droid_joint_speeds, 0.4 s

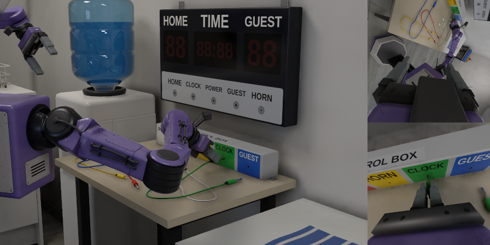R joints 144 110 38 121 12 82 35, 496 -540 844, 63 -44 -64, -58 -82 0, 13. L joints 156 21 35 78 46 -103 42, 464 60 1150, -22 -67 -71, -19 -69 70, 94. Torso joints 601. Camera -1030 -910 1305, 93 29 -21, 30 -95 0

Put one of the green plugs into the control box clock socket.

[0.13, -0.20, -0.24, -0.25, 0.06, -0.30, 0.22, 1.00, -0.04, -0.03, 0.01, -0.05, 0.01, -0.01, 0.01, 0.00, 0.000]
